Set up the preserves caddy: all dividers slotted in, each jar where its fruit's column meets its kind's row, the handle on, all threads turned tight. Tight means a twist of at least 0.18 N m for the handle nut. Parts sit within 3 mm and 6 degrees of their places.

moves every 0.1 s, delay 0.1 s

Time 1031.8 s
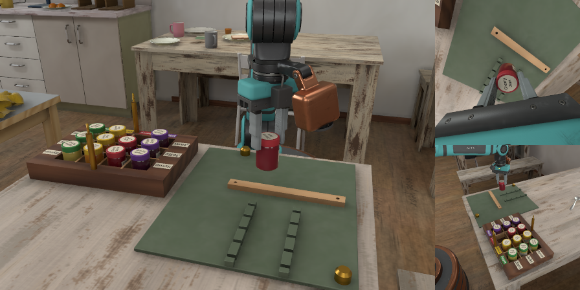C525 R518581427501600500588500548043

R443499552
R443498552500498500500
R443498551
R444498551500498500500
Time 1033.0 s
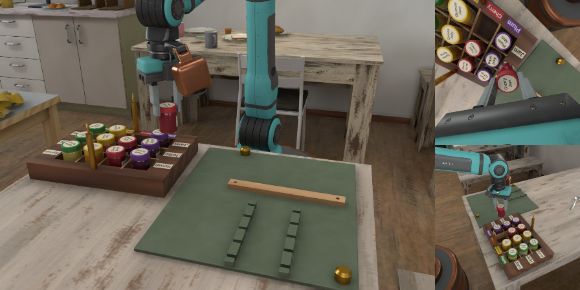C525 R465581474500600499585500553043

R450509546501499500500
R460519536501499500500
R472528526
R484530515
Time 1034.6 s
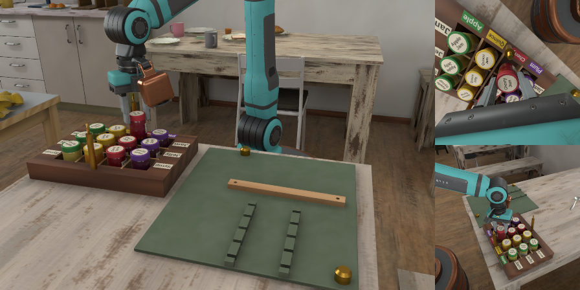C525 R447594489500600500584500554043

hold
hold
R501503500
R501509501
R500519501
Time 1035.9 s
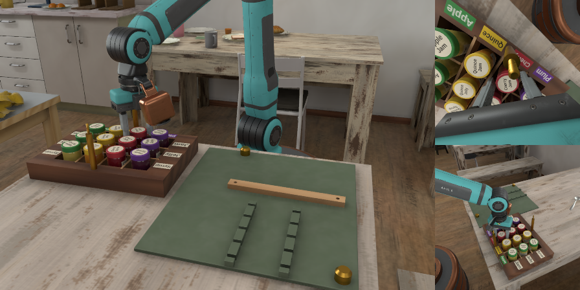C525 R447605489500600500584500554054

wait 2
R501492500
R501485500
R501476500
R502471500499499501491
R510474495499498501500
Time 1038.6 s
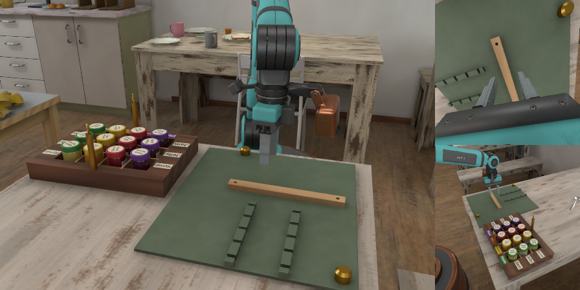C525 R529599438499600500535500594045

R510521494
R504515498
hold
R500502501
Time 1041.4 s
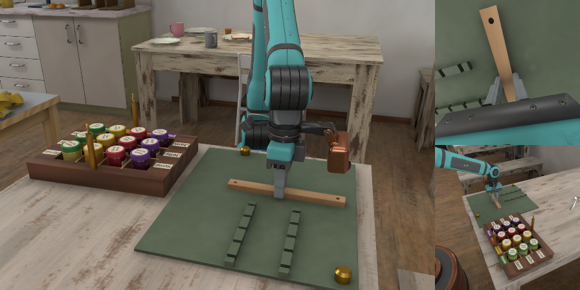C525 R532616435500600500532500595022

hold
R499498501500500500500
hold
hold
hold
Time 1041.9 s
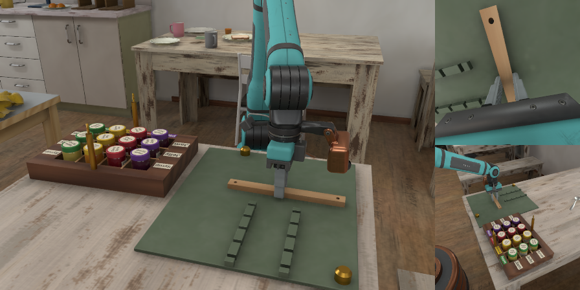C525 R532615435500600500532500595022

R500492501
R500483501
R499465502500501500500
R496450503500502500500
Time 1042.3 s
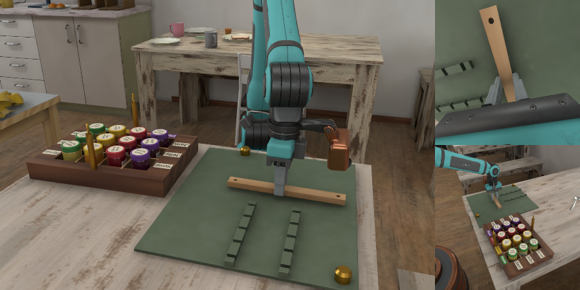C525 R532612435500600500532500595022

R492436505500504500500
R487429507500506500500
R479428511500509500500
R471431515500513500500
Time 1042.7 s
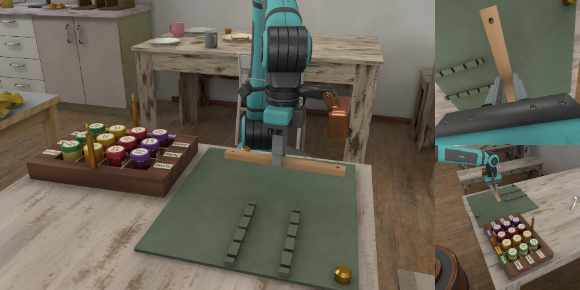C525 R529592437500600500538500593022

R461440520500517500500
R453450523500521500500
R447464526500524501500
R443476528500526501500
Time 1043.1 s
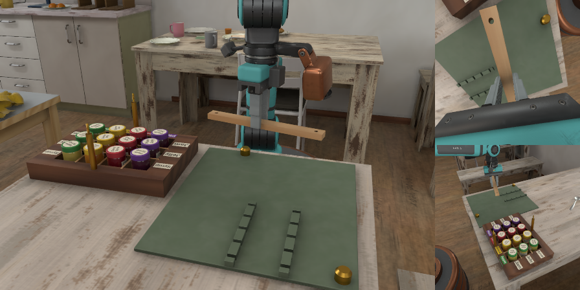C525 R516575443500600500555500583022

R442486528500526501500
R441493529500526500500
R441497528500526500500
R441499528500527500500
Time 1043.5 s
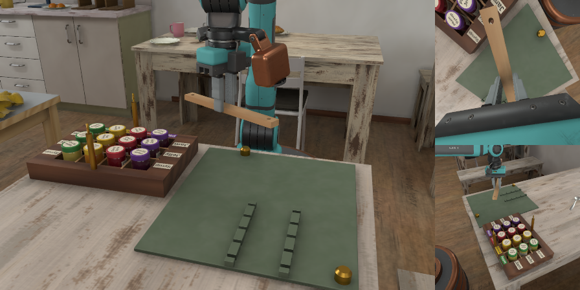C525 R497572451500600500577500564022

R441499528500527501500
R442498529500527501500
R442498529500526501500
R442498529500526501500
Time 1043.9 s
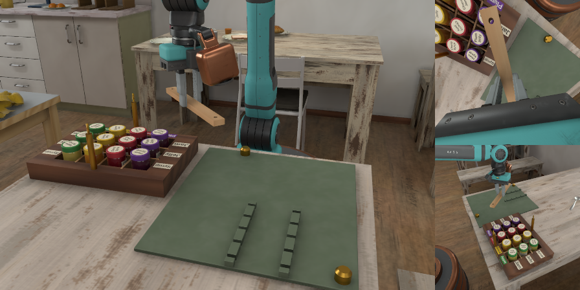C525 R479572459500600500592500540022

R441499528500526501500
R441499528500526501500
R442500528500526501500
R442500528500526500500
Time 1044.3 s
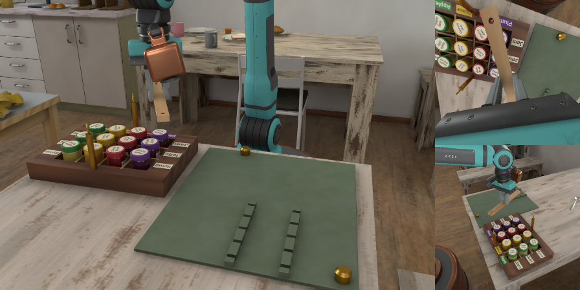C525 R461572468500600500599500512022

R442501528500526500500
R443502527500526500500
R450504524500523501500
R459507520500519501500
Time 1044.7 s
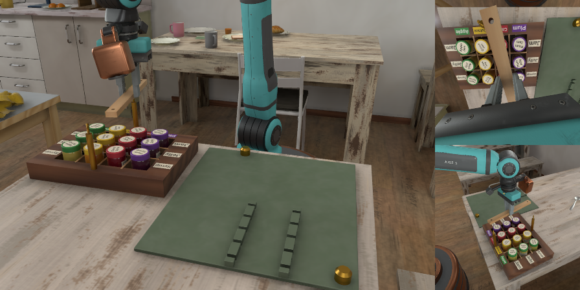C525 R443573476501600499599499485022

R473510513501513501500
R485512508
R494509504
R499505502
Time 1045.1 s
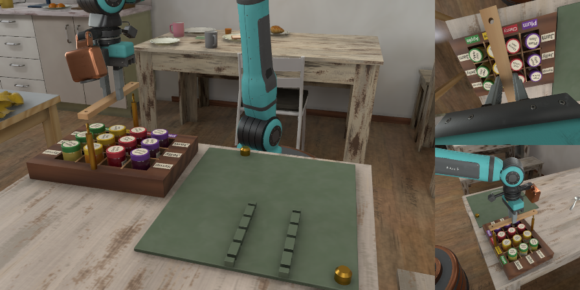C525 R436576479500600500596500473022

hold
hold
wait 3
R502499500
hold
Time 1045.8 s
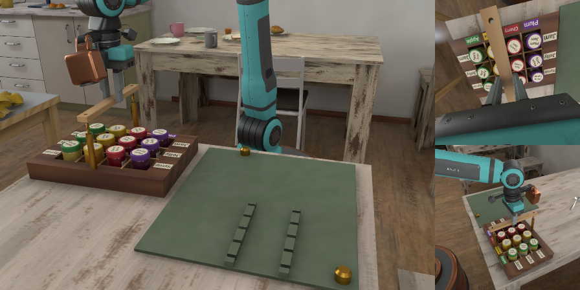C525 R436577479500600500596500473022

hold
R502498500
hold
hold
R501500500
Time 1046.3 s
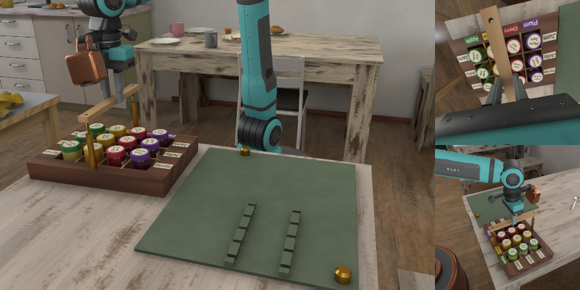C525 R436577479500600500596500473022

R500501500
hold
hold
hold
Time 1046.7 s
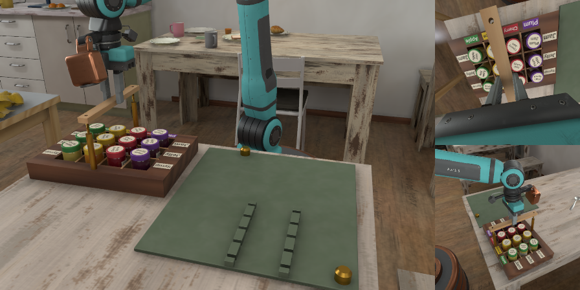C525 R436578479500600500596500473022

hold
R501500500
R500501500499500500500
R500503500
R500504500
R501505500
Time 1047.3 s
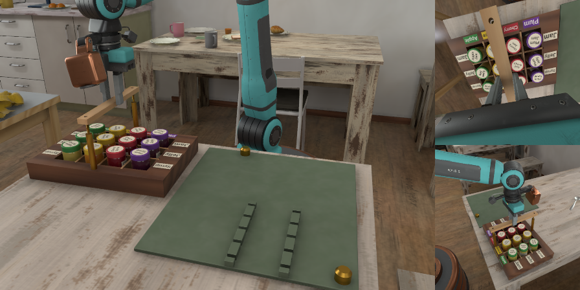C525 R436579479500600500596500473022

R501505501
R501504501
hold
hold
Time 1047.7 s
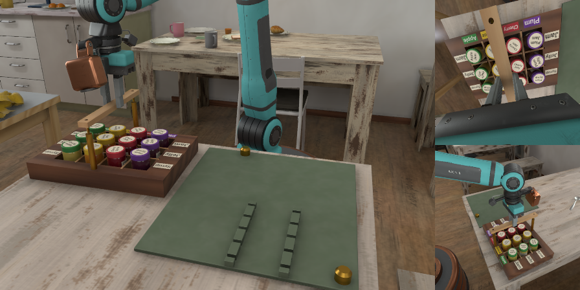C525 R436580479500600499596500473022

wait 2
R501503500
R501507500
R501512500
R501512501
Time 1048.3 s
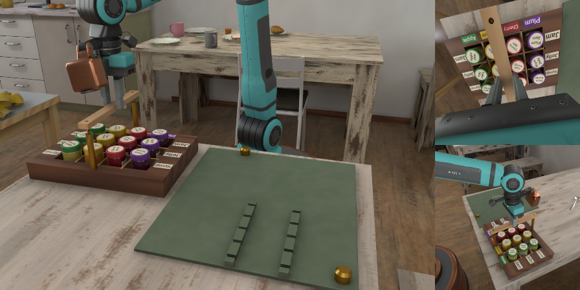C525 R436582479500600499596500473022

R501509501
hold
hold
hold
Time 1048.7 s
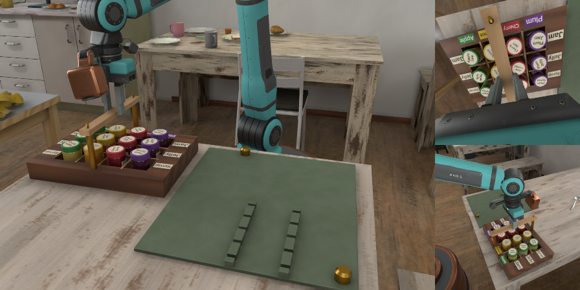C525 R436585479500600500596500473022

R501499500500500500519
hold
hold
hold
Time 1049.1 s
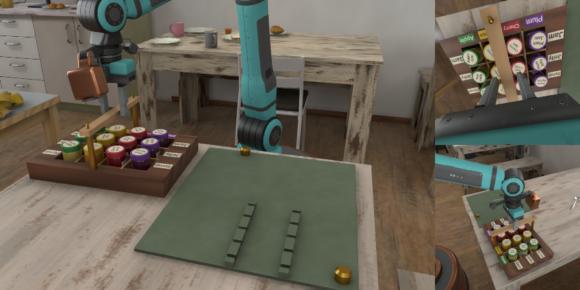C525 R436585479500600500596500473041

R501499501
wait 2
R501493501
R501486500
R502479501
R506475501500498501500
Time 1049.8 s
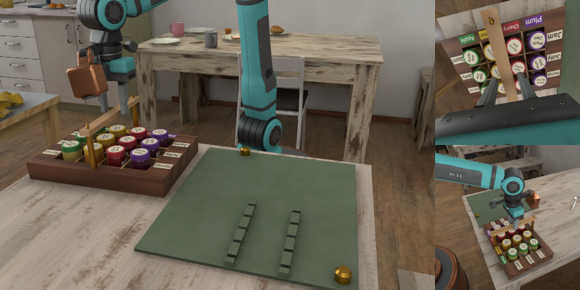C525 R436583479500600500596500473041

R518478502500494501500
R532482503500489500500
R549489504500484500500
R561494504500480500500
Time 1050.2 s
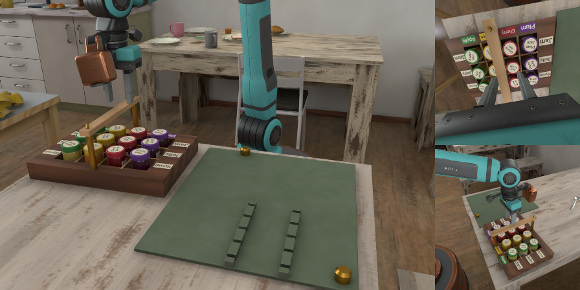C525 R443577479500600500598500482041

R569497504500478500500
R572498505500476500500
R573499505500476500500
R573499506500476499500
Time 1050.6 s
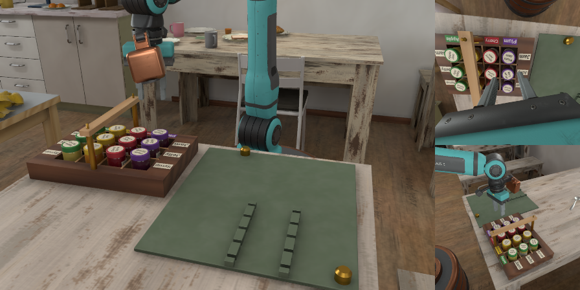C525 R462576480499600500600501504041

R573500506500476499500
R573500506500476499500
R573502505500476499500
R572506505500476499500
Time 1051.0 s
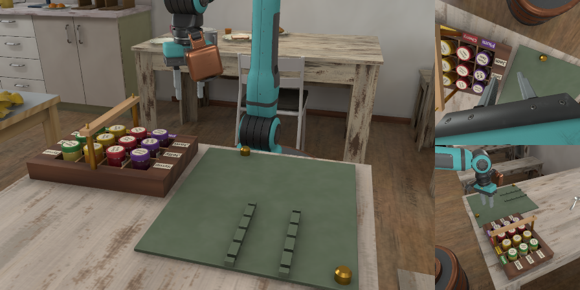C525 R487577482499600500595501532041

R569514505500477499500
R566524505500478499500
R557537505500481499500
R547548504500484499500
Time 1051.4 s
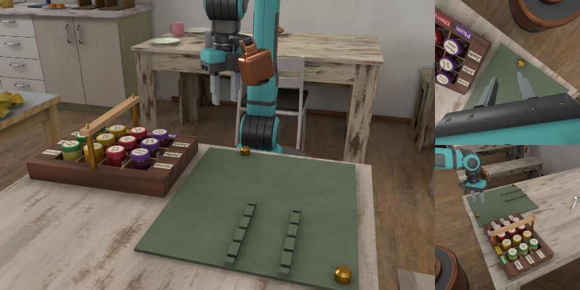C525 R508583484499600500584501554041

R533556503500489499500
R521557502
R511547502499497500500
R505534501
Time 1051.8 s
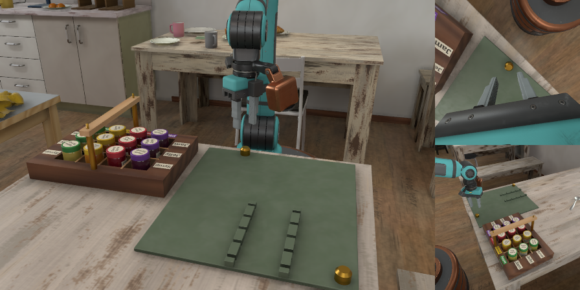C525 R516600484500600500579500562041

R502520501
hold
R500504501
hold
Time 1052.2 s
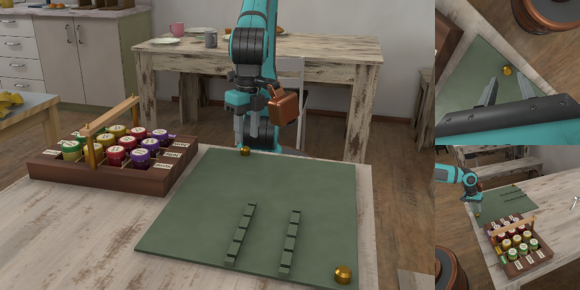C525 R517605484499600500578501562041

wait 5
R499499501
hold
hold
hold
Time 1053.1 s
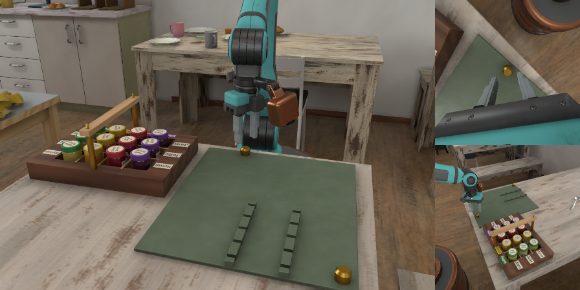C525 R516605484499600499578501562041

hold
R500503502
R500508503
R500517503
R500524503
R500525502
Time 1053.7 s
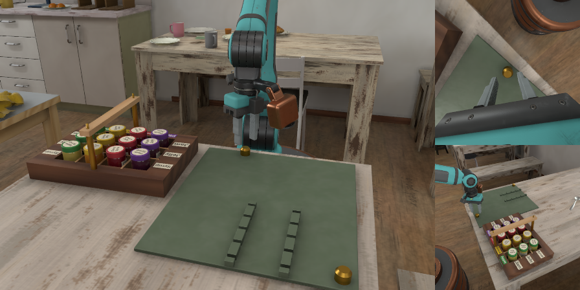C525 R516608485499600499578501562041

R500520501
R500512501
hold
hold
